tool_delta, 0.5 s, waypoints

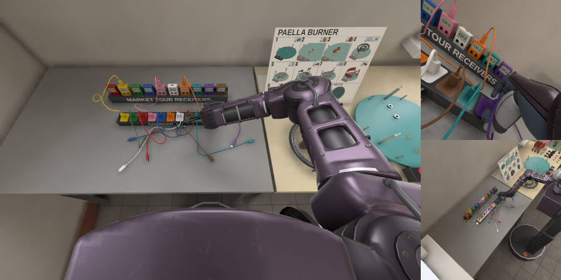R -14 594 423, -6 99 14, 6 -14 99, 16, tips 14 19 90, 15 59 91, 5 37 63, -8 34 55, -18 33 50. Base. Head 0 63. Camera 1434, 0 89 45, 100 0 0

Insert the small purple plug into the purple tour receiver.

R450490420512496461498t500501500i500500500m500499500r500500500l501500499 B500500500 E501500
